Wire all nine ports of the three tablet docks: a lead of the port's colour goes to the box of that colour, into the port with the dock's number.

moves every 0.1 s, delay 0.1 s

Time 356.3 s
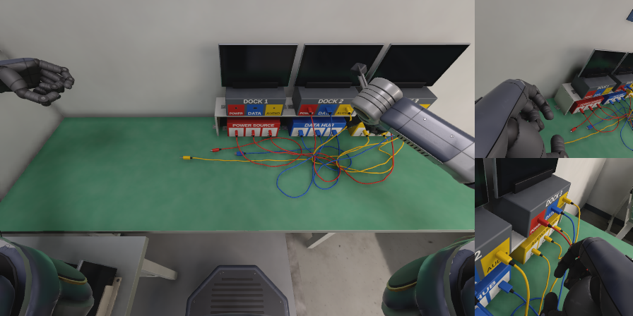C554 R596607358496593537597495523012t517529606i517566608m506544573r490540566l479539559e620569273 L405566341581556484481500402012t518472607i517434608m506457574r490460566l479461559e383584267 E500554

R471502490495483495500e500494503
R467504493496483496500e497495508
R466505494496483496500
R465505493495483495500
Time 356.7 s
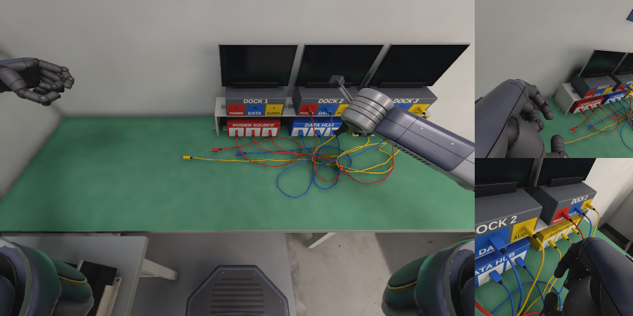C554 R583609354494596529587491548011t517529606i517566608m506543574r490540566l479539559e621566273 L405565341581556484481500402012t518472607i517434608m506457574r490460566l479461559e383583267 E500554

R465504493495483495500
R465504493495483495500e492494516
R465504494495483496500e491492517
R465504494496483496500e490494517
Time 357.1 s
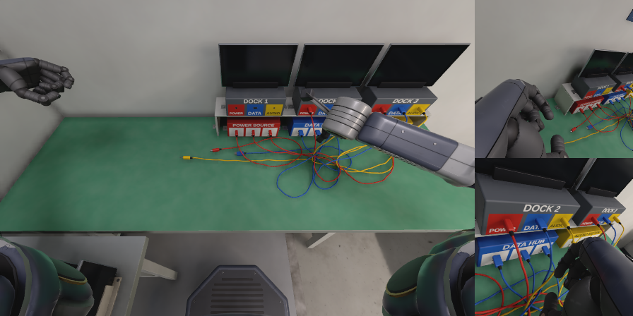C554 R567611351496598520571489570011t517529606i517566608m506543574r490540566l479539559e618565279 L405565341581556484481500402012t518472607i517434608m506457574r490460566l479461559e383584267 E500554

R465505493496483495500e488498518
R465505493495483495500e487497519
R465505493495483496500e486495519
R465504494496483496500
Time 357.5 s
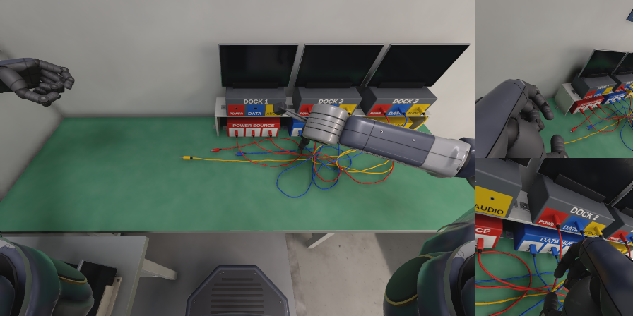C554 R552614348499599512550490586011t517529606i517566608m506543574r490540566l479539559e613563287 L405566341581556484481500402012t518472607i517434608m506457574r490460566l479461559e383583267 E500554

R465504494496483495500
R465505493495483495500
R463510493495483495500e478499521
R462516492496483496500e476502520
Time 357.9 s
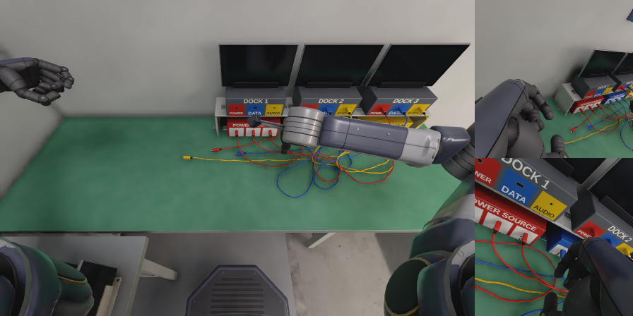C554 R536616345504600505525494597011t517529606i517566608m506543574r490540566l479539559e605562295 L405565341581556484481500402012t518472607i517434608m506457574r490460566l479461559e383583267 E500554

R463523492496485496500e476506519
R467526493496487497500e474509517
R475523495498491498500
R484517496499494499500
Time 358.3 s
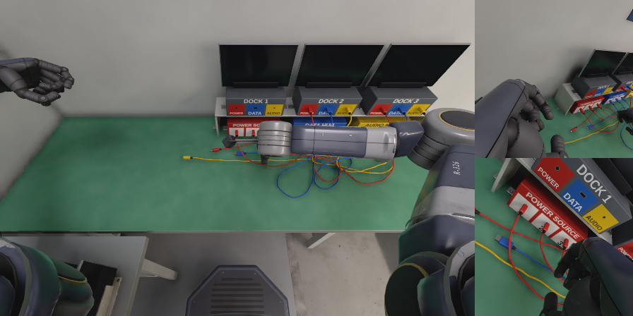C554 R521626342510600500504499600011t517529606i517566608m506543574r490540566l479539559e594564304 L405565341581556484481500402012t518472607i517434608m506457574r490460566l479461559e383583267 E500554

R493509497
hold
hold
hold
hold
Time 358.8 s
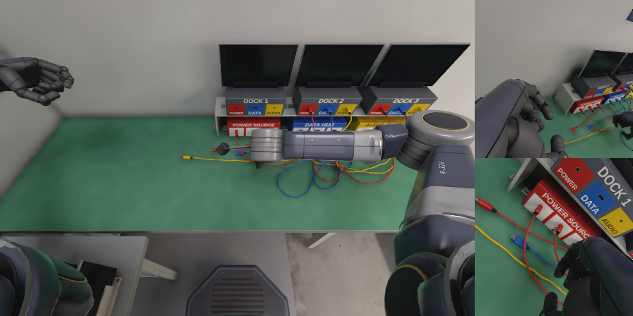C554 R518629342510599500500500600011t517529606i517566608m506543574r490540566l479539559e590566306 L405565341581556484481500402012t518472607i517434608m506457574r490460566l479461559e383583267 E500554

hold
hold
hold
R501499500
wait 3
Rt504502501i500503501m500500501
Rt525514503i498519509m499500514r500499504l500500501
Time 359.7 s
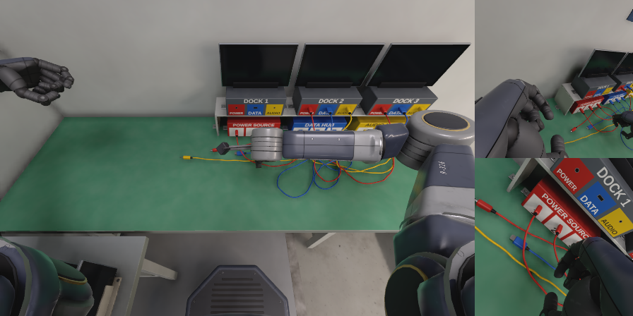C554 R518629342510599500500500600011t517529606i517566608m506543574r490540566l479539559e590566306 L405565341582556484481500402012t518472607i517434608m506457574r490460566l479461559e383583267 E500554

Rt542532496i500548507m498529546r498509534l500500514
Rt543548482i506564493m498582544r494550554l493522540
Rt522555470i507555481m499602514r493595533l483565537
Rt497548468i509530482m500576486r494595496l481577513
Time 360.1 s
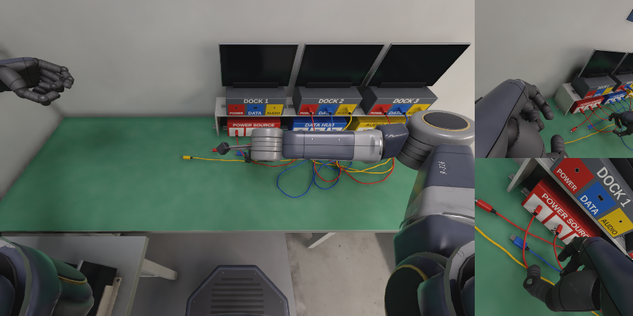C554 R518629342510599500500500600021t559557604i517612616m504572621r488549602l479540578e590566306 L405565341582556484481500402012t518472607i517434608m506457574r490460566l479461559e383583267 E500554

Rt487529480l487557489
Rt490511493i504501499m500507495l496522487
Rt497497505i502493507m500481511r501494505l499504497
Rt495489513i502481516m501424514r503446522l503478512
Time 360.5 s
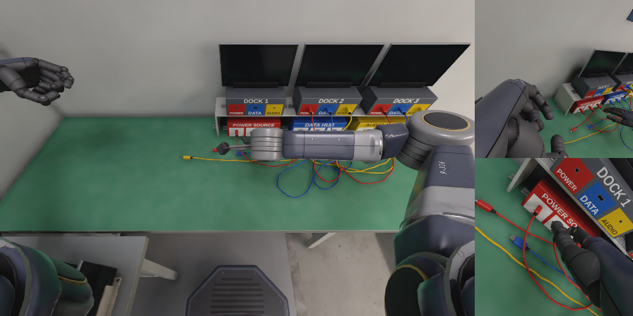C554 R518629342510599500500500600027t559602574i526642598m504647608r482642600l460615592e591566306 L405565341582556484481500402012t518472607i517434608m506457574r490460566l479461559e383583267 E500554

Rt487482517i502475518m501397477r507403498l512436506
Rt478481514i502481513m501421442r507409455l517423473
Rt481487507r507451442l513448454
Rt488494503i500493504l507484459
